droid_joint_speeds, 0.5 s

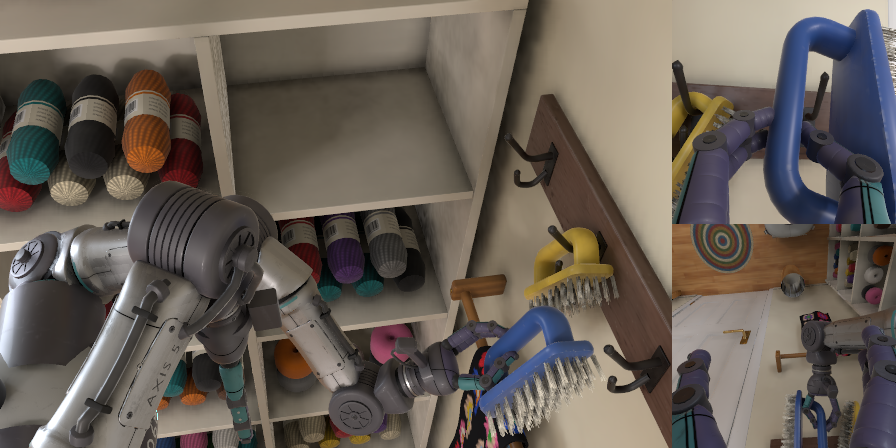R joints 161 15 67 71 -28 -111 -36, 236 -70 292, 6 0 -100, 0 100 0, 83, tips 0 -50 96, 8 49 97, -8 49 97. L joints 121 -13 32 82 6 87 58, 495 -17 184, 84 -8 54, -7 -100 -3, 11, tips 0 12 95, 8 -10 97, -8 -11 96. Torso joints 810. Camera 269 -363 798, 10 65 -75, 99 -15 0

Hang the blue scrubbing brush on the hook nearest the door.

[0.00, 0.00, 0.00, -0.01, 0.00, -0.01, 0.00, 0.00, 0.000, 0.000, 0.000, 0.000, 0.000, 0.000, 0.000, 0.000, 0.000, -0.18, -0.02, 0.08, -0.30, -0.20, -0.13, -0.04, 1.00, 0.000, 0.000, 0.000, 0.000, 0.000, 0.000, 0.000, 0.000, 0.000, -0.001]
